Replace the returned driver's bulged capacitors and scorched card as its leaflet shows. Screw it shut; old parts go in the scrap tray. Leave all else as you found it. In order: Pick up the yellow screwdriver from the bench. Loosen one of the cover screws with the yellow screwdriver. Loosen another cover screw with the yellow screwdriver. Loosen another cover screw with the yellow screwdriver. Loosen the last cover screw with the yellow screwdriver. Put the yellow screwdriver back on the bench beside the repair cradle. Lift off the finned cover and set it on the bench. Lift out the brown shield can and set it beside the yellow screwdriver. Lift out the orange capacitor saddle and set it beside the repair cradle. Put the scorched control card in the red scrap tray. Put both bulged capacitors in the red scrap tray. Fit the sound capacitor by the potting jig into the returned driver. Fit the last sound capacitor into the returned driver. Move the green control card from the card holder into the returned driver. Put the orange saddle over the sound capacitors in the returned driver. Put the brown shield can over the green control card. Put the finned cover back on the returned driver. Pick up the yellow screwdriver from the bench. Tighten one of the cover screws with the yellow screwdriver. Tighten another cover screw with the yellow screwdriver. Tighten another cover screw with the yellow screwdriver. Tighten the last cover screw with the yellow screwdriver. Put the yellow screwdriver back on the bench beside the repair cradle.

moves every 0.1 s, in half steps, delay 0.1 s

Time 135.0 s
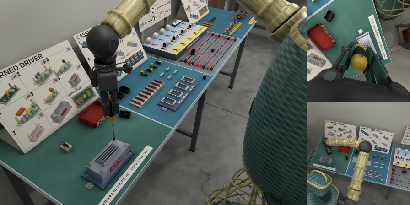C539 R461626404500600500538500407031e533522489

R498504499500392500500
R498504499500392500500e491548525
R500504500499392502500
R500504500499392502500e494548525
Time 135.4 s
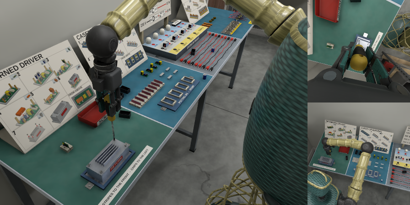C539 R461626403500600501593500463031e531532494

R501504498500392500500
R501504498500392500500e493540515
R501504498500394500500
R503504499500396500500e495538516
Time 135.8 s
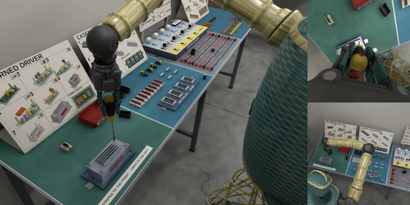C539 R461626403500600501591500541031e530540498

R502504501498396499500
R502504501498396499500e495536511
R502504501500396500500e497536512
R502504501500396500500
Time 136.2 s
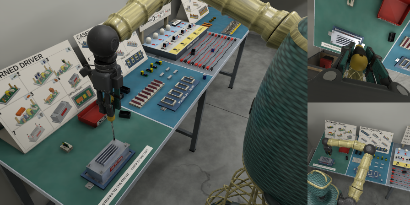C539 R461626403499600500537501593031e530547501

R502504501501396498500e496528507
R502504501503398499500e494530506
R500496500502430501500
R500488500
